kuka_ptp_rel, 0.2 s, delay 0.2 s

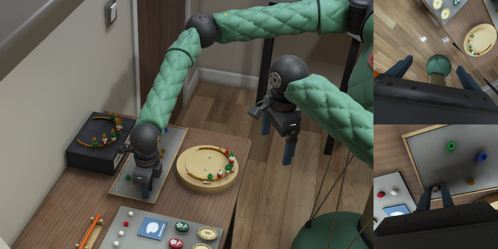R joints 81 22 -95 78 -96 80 -90, 890 -17 821, 0 0 -100, -55 -84 0, 25. L joints 99 55 -85 126 -79 97 -108, 608 207 1120, 0 0 -100, 0 -100 0, 110. Torso joints 661. Base. Camera 1145 1067 1948, -26 -74 -62, -95 31 3

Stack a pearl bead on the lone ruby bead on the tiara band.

R: PTP_REL {A1 -0.02, A2 0.01, A3 -0.02, A4 -0.01, A5 0.02, A6 0.01, A7 -0.26}
R: GRIP(18.9)
